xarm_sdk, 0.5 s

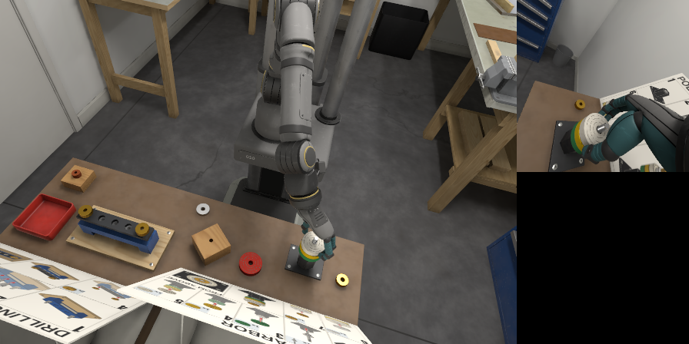R 456 183 107, 0 0 -100, 65 76 0, 51, tips 13 7 104, 20 70 106, 6 71 105. Base. Camera 826 100 740, -63 -11 -77, -27 96 9
arm.set_servo_cartesian([456.0, 183.2, 107.5, 179.9, -0.3, 139.6])
arm.set_gripper_position(536)
arm.move_thumb(13.4, 6.8, 104.2)
arm.move_index(20.4, 69.9, 105.5)
arm.move_middle(5.5, 70.6, 105.2)
base.move(0.0, 0.0, 0.0)

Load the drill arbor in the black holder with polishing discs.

arm.set_servo_cartesian([456.2, 183.2, 107.3, 180.0, -0.3, 139.6])
arm.set_gripper_position(689)
arm.move_thumb(12.3, 0.5, 104.3)
arm.move_index(20.4, 77.1, 105.5)
arm.move_middle(5.5, 77.7, 105.2)
